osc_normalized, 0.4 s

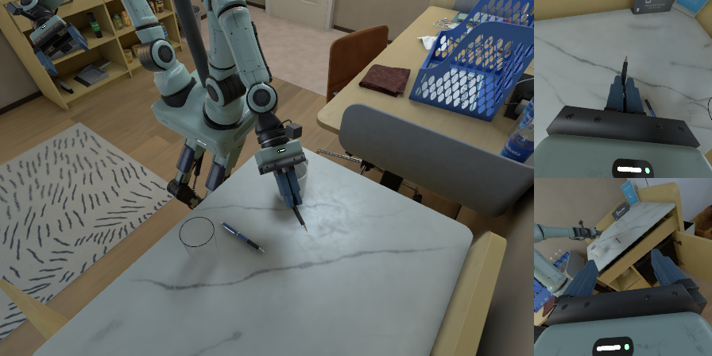R 264 -74 263, 24 94 -24, 86 -33 -39, 94. L 211 619 126, 41 67 -61, 86 -52 1, 8. Camera 554 823 653, -52 -41 -75, -61 79 -2

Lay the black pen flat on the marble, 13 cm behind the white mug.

[0.000, 0.000, 0.000, 0.000, 0.000, 0.000, -1.00, -0.229, 0.292, -0.014, 0.004, -0.003, -0.391, 1.00]
